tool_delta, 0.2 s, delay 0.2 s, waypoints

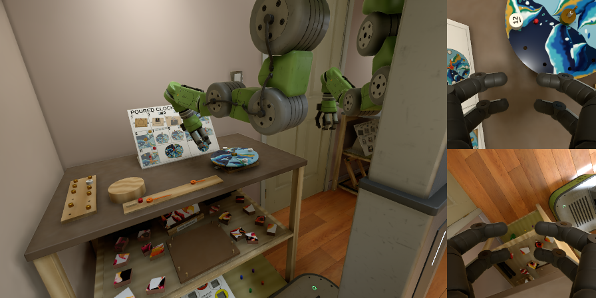R 507 286 1004, 0 100 0, 1 0 -100, 30, tips 18 -23 131, 18 23 131, -18 23 131, -18 -23 131. L -104 288 855, 35 93 14, 36 0 -93, 32, tips 19 24 131, 18 -24 131, -18 -24 130, -18 24 131. Base. Camera 1211, -2 34 94, 100 5 0

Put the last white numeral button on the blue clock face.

R500500500t500500500i500500500m500500500r500500500 L391498456536506417500t500500500i500500500m500501500r500500500 B500499500
